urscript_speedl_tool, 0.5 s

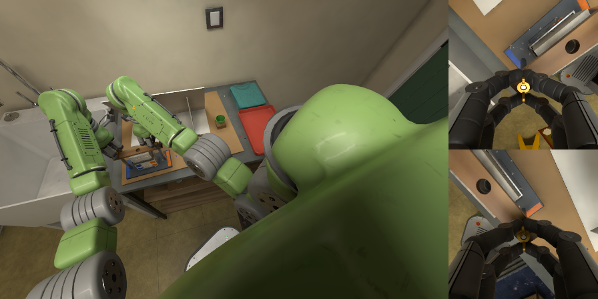R -287 570 396, -1 100 0, 32 0 95, 0, tips 18 -7 146, 18 7 146, -18 8 146, -18 -5 146. L -440 570 348, 0 100 0, 92 0 -39, 0, tips 18 6 146, 18 -7 146, -18 -6 146, -18 8 146. Base. Camera 734, 0 84 54, 100 0 0

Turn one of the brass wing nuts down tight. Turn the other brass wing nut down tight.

speedl(in_tool([0.001, 0.000, -0.001, 0.01, -0.01, 2.13]), a=5) # right
rq_move(255) # right
set_thumb([0.000, 0.007, -0.006]) # right
set_index([0.000, -0.007, -0.007]) # right
set_middle([0.000, -0.007, -0.009]) # right
set_ring([0.000, 0.007, -0.008]) # right
speedl(in_tool([0.000, 0.000, 0.001, 0.01, -0.01, 2.15]), a=5) # left
rq_move(255) # left
set_thumb([0.000, -0.006, -0.004]) # left
set_index([0.000, 0.008, -0.009]) # left
set_middle([0.000, 0.007, -0.007]) # left
set_ring([0.000, -0.007, -0.008]) # left
set_base([0.000, 0.000, 0.000])
